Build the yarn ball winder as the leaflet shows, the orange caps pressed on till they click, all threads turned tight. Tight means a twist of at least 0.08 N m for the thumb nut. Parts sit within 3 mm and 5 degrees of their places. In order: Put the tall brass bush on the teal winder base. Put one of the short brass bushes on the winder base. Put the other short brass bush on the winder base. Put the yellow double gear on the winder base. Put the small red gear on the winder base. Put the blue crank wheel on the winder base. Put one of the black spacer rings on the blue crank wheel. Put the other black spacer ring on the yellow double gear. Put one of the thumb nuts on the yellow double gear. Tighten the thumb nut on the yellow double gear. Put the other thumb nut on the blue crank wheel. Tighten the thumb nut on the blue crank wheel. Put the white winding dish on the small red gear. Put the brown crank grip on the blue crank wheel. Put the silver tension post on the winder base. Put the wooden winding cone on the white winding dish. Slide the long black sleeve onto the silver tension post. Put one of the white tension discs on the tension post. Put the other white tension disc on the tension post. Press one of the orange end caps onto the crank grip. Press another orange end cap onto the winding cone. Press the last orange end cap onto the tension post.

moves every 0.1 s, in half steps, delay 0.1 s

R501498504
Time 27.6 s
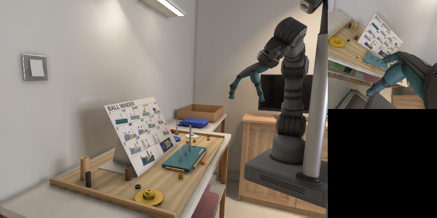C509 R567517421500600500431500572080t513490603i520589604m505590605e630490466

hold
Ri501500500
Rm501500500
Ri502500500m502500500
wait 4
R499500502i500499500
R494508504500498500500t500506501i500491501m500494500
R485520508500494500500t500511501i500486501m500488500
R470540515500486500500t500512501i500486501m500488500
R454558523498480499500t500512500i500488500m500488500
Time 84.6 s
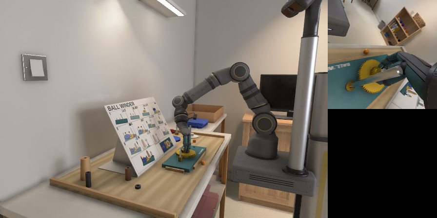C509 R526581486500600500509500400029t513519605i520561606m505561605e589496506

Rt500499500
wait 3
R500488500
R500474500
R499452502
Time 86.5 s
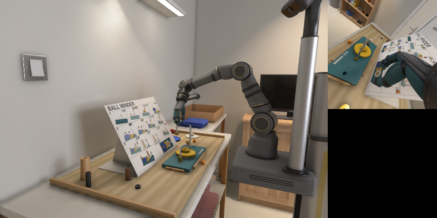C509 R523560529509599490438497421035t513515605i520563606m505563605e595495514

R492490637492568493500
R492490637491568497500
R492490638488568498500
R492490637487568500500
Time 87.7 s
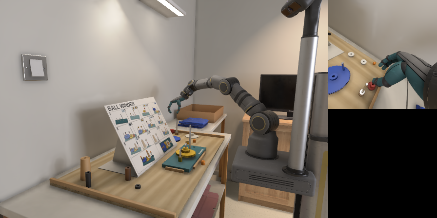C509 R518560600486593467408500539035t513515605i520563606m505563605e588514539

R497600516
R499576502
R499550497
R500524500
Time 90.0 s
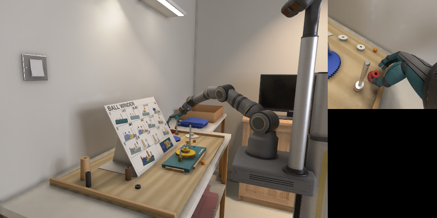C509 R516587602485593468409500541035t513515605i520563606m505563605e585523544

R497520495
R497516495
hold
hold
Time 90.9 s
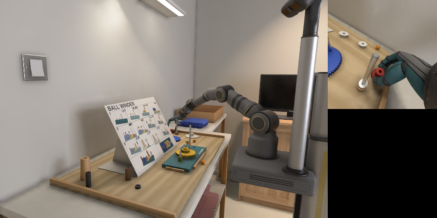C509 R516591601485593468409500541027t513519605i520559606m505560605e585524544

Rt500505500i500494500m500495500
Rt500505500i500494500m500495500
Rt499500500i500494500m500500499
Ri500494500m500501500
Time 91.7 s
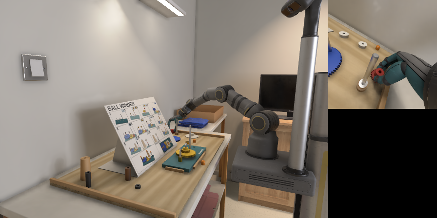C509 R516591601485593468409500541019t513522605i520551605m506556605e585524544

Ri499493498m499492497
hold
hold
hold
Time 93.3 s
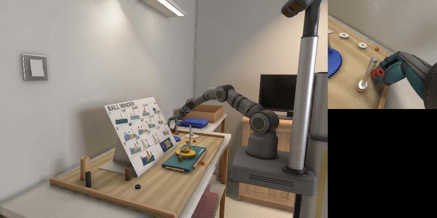C509 R515588601485593468409500541018t511523605i520550605m505557606e585523543

R453456446500488500500
R457460420500480500500
R491464402500472500500
R526468397500466500500
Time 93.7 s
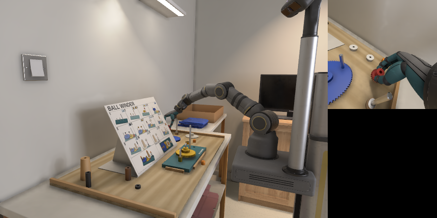C509 R508581590488594467406500533018t511523605i520550605m505557606e583519539

R548472408498468499500
R549476424498472499500
R537484445498480499500
R525490464498486499500
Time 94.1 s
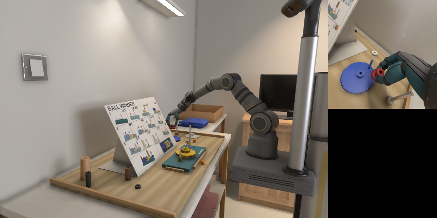C509 R516576574494593465401500515018t511523605i520550605m505557606e588507531

R512496483
R504498493
hold
hold
hold
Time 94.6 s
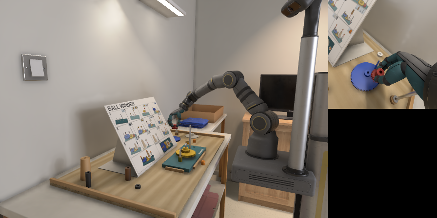C509 R518575570496593464401500510018t511523605i520550605m505557606e590504529

hold
B495506500
B485516500
R501496496 B474528500
B467537500
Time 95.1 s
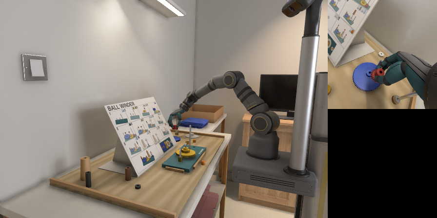C509 R519576567496593464401500510018t511523605i520550605m505557606e592504526

B462542500
B460543500
B462541499
B468535499
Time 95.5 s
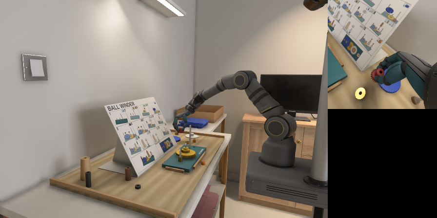C509 R526575545496593464401500510018t511523605i520550605m505557606e599504504

B477526500
R499502504500500500500 B487515500
hold
hold
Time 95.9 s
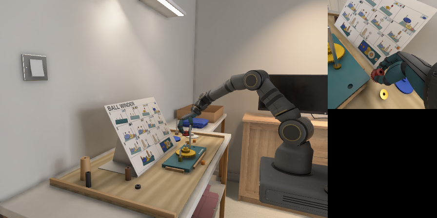C509 R531575530496593464401500510018t511523605i520550605m505557606e603504489

hold
hold
hold
hold
R500488500
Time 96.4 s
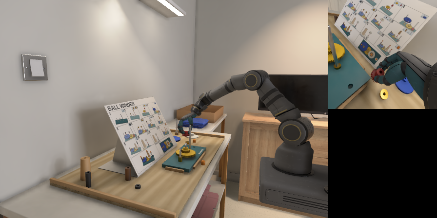C509 R531575531496593464401500510018t511523605i520550605m505557606e603504489

R501472498
R501446492
R501424479500498500500
R502414450500484500500
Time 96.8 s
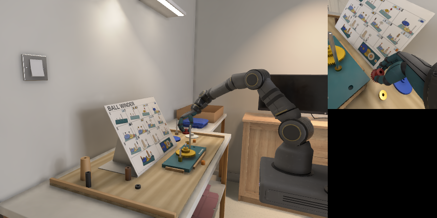C509 R531571530496593464401500510018t511523605i520550605m505557606e604503488

R504416419500468500500
R503424396500458500500
R504432387498458499500
R506448394498462499500
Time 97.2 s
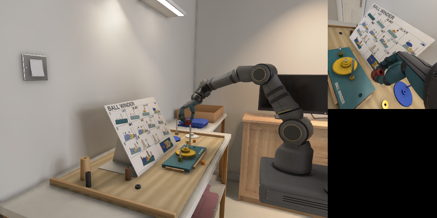C509 R532555517501594465400500495018t511523605i520550605m505557606e608497481

R505466409498468499500
R504494444498480499500
R502514475
R501518496
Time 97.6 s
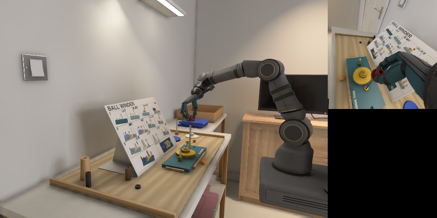C509 R533548500509593465403500475018t511523605i520550605m505557606e611493475

R500510500500498500500
R499502502
hold
hold
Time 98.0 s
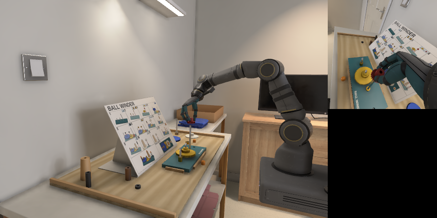C509 R534551500509593465404500473018t511523605i520550605m505557606e611494475

hold
hold
hold
R501500503
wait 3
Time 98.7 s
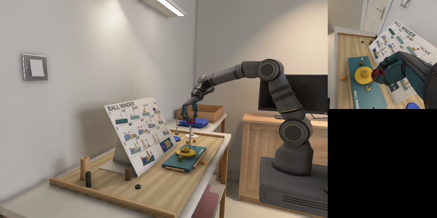C509 R534551500509593465404500473018t511523605i520550605m505557606e611494475

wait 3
R497502497510500501500
R496504494518500504500
R496502494515500505500
R499500497508500503500
hold
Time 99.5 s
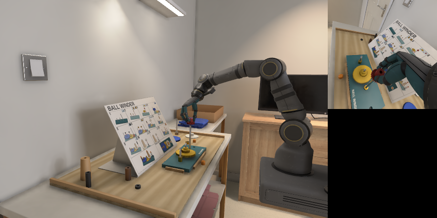C509 R533551499508596473404500473018t511523605i520550605m505557606e612492473

R499500502
hold
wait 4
R500502500
R502504501
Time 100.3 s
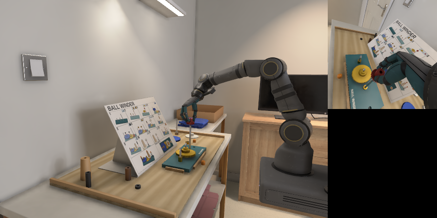C509 R533551499507596474404500473018t511523605i520550605m505557606e613492472

R502506501
R502506501
R497506501
R497504501
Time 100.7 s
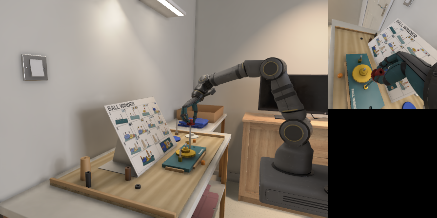C509 R533553499507596473404500473018t511523605i520550605m505557606e613492472

R496504501
hold
R498504499
R500506500
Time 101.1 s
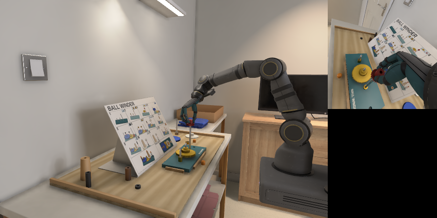C509 R533553499507596474404500473018t511523605i520550605m505557606e612493473

R500508500
R500508500
R500504500
hold
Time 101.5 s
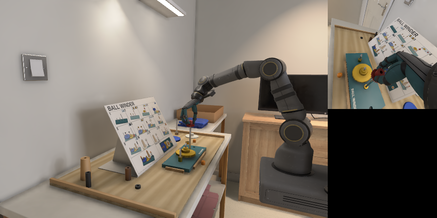C509 R533554499507596474404500473018t511523605i520550605m505557606e612493473

hold
R499508502
R499518502
R499528502498500499500
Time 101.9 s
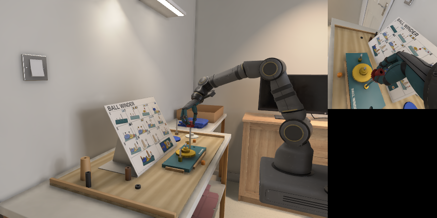C509 R533555499507596474404500473018t511523605i520550605m505557606e612493473

R499532502496500499500
R499534502492500497500
R497538501491500497500
R497538501490500499500
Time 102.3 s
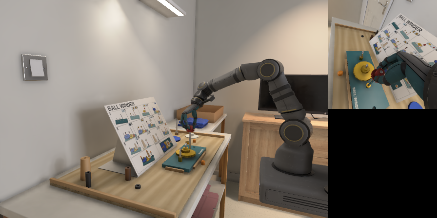C509 R533561499508595470404500473018t511523605i520550605m505557606e611494475

R497540501492500499500
R499544502494500498500
R499550502496500499500
R500554500
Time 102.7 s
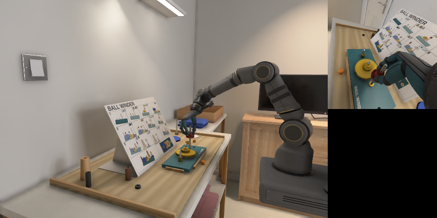C509 R533569499509594466404500473018t511523605i520549605m505557605e608496478

R500554500
R500554500
R500550500
R500538500
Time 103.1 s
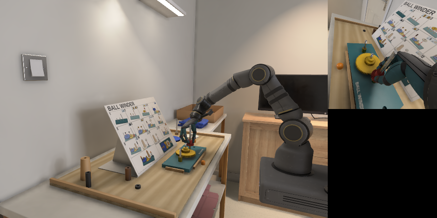C509 R533579499509593465404500473018t511523605i520549605m505557605e605498481

R500526500
hold
R498506499
hold
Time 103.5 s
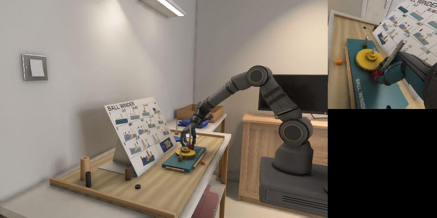C509 R533584499509593466404500473018t511523605i520549605m505557605e604500482

hold
Rt503516496i499495498
Rt503511497i499499499m500495498
Rt502501499i500507500m500501499
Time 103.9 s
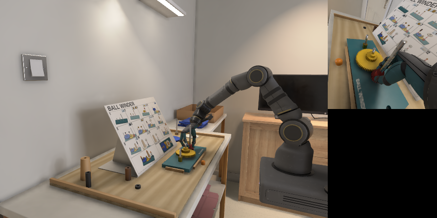C509 R533584499509593466404500473018t511522605i520549605m505556605e604500482

R500500500t502495500i500512500m500505500
R500500500t501494500i500512500m500506500
Rt501493500
Rt500497500i500503500
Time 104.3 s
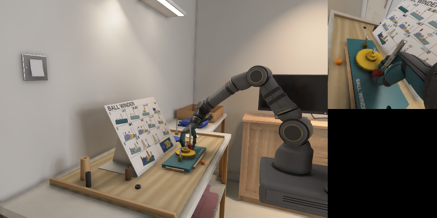C509 R533584499509593465404500473030t513518605i520561605m505561605e603500482

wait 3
R499498502
R497490508
R497478516
R492464529
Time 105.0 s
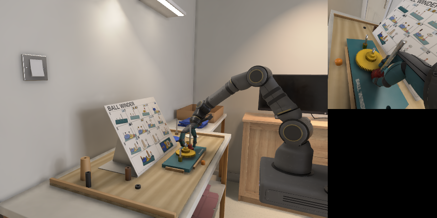C509 R533583500509593465404500473034t513516604i520563605m505563605e603500482

R490456541500502500500
R486458554504514499500
R483468568507530498500
R479478588513550498500
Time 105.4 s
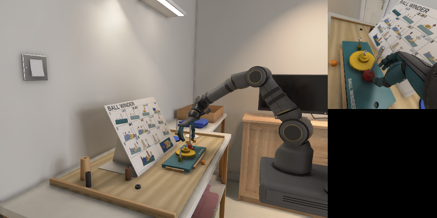C509 R531576507509594466403500476034t513516604i520563605m505563605e603501483

R477486606517566499500
R474490616521576501500
R471494617522580499500
R468500614521580494500
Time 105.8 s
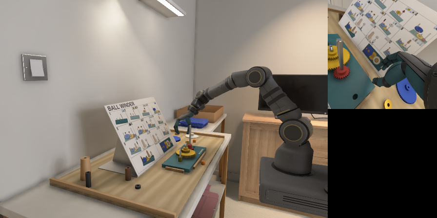C509 R526573525498596474401502513034t513516604i520563605m505563605e603500483

R466504607520580490500
R464506602519580487500
R463506599517578487500
R464506589517572487500
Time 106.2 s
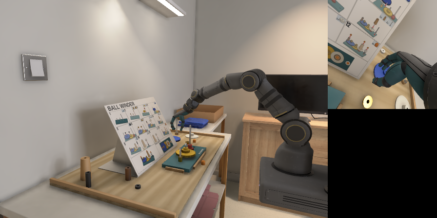C509 R520574546494599488420503560034t513516604i520563605m505563605e595505481

R468506576516562489500
R475504555513546492500
R484504537508530494500
R490504518505516497500
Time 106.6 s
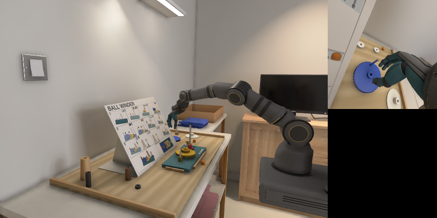C509 R514575561499600498451501587034t513516604i520563605m505563605e581520481

hold
hold
hold
Rt500498500i500501500m500502500
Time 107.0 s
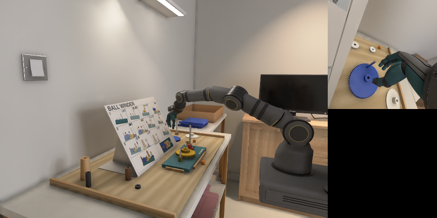C509 R513575563500600500457500590034t513516604i520563605m505563605e579524482

hold
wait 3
R503512499
R504526499
R503546499
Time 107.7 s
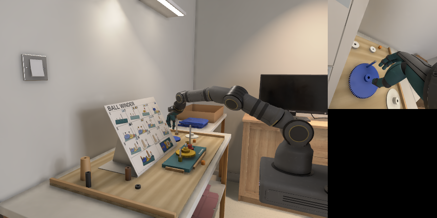C509 R513577563500600500457500590037t513514604i520563605m505565605e579524482

R502558501
R502560501
R502550501
R500536500e491518497
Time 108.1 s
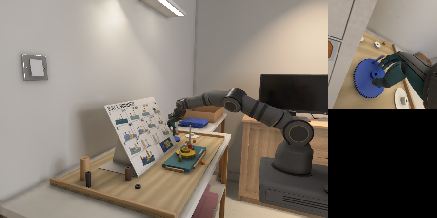C509 R513587563500600500457500590037t513514604i520563605m505565605e578526482

R500526500
R500514500
hold
hold
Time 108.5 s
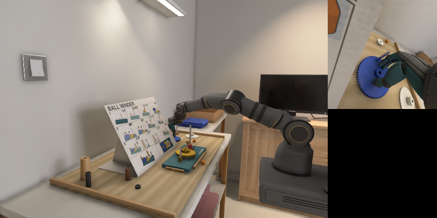C509 R513591563500600500457500590037t513514604i520563605m505565605e577528481

R500502500t500503500i500498500m500498500
Rt500505500i500496500m500496500
R500500500i500496500m500496500
Rt500505500i500496500m500496500
Rt500505500i500496500m500496500
Ri500496500m500496500
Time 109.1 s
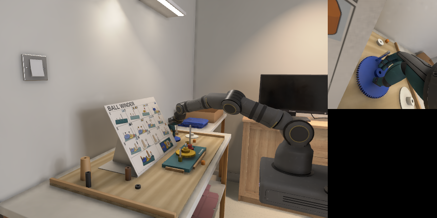C509 R513591562500600500457500590029t513518604i520559605m505560605e577528481

Rt500505500i500496500m500496500
Rt500505500i500496500m500496500
Rt500505500i500496500m500496500
Rt500505500i500501500m500496500
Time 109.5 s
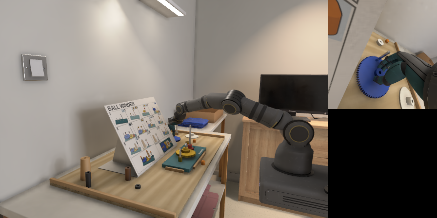C509 R513591562500600500457500590020t513522605i520555605m505556605e577528481

Rt500504499i499498500m500499500
Rt501512496i499494498m500496498
Rt502520493i498490497m500492496
Rt502518494
Rt502514496i499493498m500494498
Rt502513496
hold
R499498502
R499488502
R503470499500498500500
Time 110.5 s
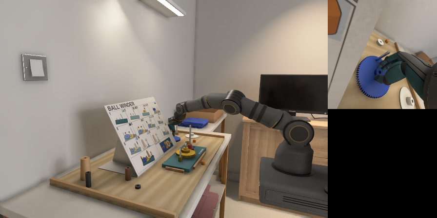C509 R513591563500600500457500590016t512525604i520554605m505554605e577528481

R513442485500490500500
R525418468500478500500
R538398449500466500500t502514495m500494497
R546388437500456500500t502516494i498491497m500493497
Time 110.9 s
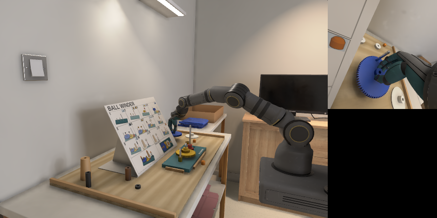C509 R516580559500600500449500586016t513525604i520554605m505554605e580521479

R549382430500452500500t502518494i498490497m500492497
R550384426498448499500t502519493m499492496
R542388419499446497500
R532394410499442497500
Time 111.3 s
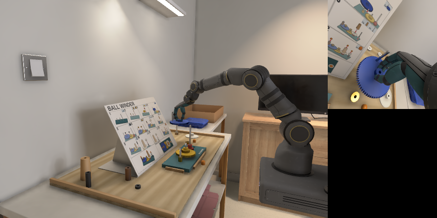C509 R525559546499600500425499567016t513525604i520554605m505553604e595501473

R512406396498442499500
R493422384498444499500
R472448375498446499500
R462474369498448499500
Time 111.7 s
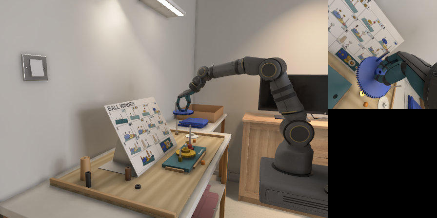C509 R527543526500600500407499536015t513526604i520554605m504553604e609493468

R460504367498446499500
R467526365500444500500
R479546368500444500500
R487560373500446500500
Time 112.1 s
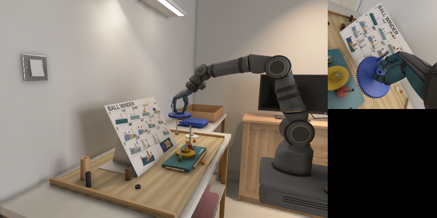C509 R520544501500600501400500501015t513526604i520554605m504553604e613491464

R493570377498448499500
R497576383498450499500t501518494i499489496
R499576396498456499500
R499572413498462499500
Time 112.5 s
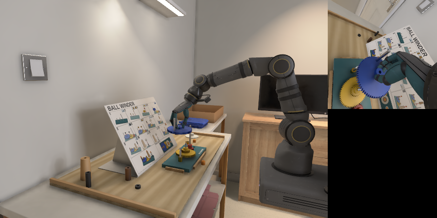C509 R519557478500600500405500469015t513526604i520554605m504553604e614490462

R499558447500476500500
R499542477500490500500
R501524496
hold
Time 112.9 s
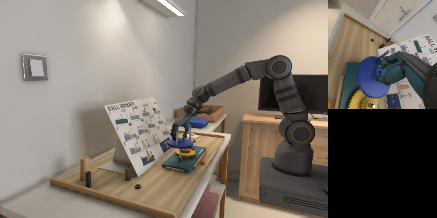C509 R519568469500600500410500456015t512525604i521553605m504553604e611491461

hold
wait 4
R502500501
R502502501
R502506501
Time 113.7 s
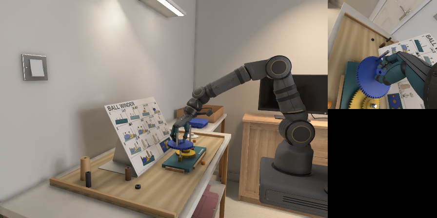C509 R519569469500600500410500456015t512525604i521553605m504553604e610491461

R502510501
R502510501
R500508500t503519493m501493497
R497506501
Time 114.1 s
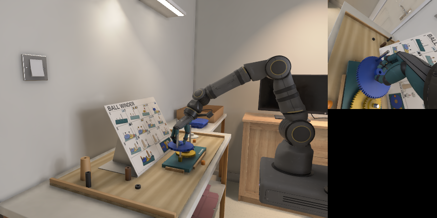C509 R520570469500600500410500456015t512525604i521553605m504553604e610491462

R497504501
R497502501
R497502501
R499504502
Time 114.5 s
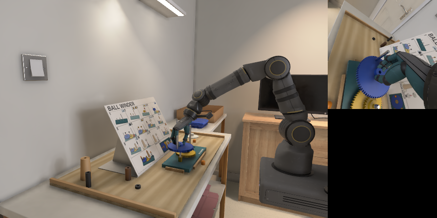C509 R519571469500600500410500456015t512525604i521553605m506554604e609492462

R499506502
R500508500
R500506500
hold
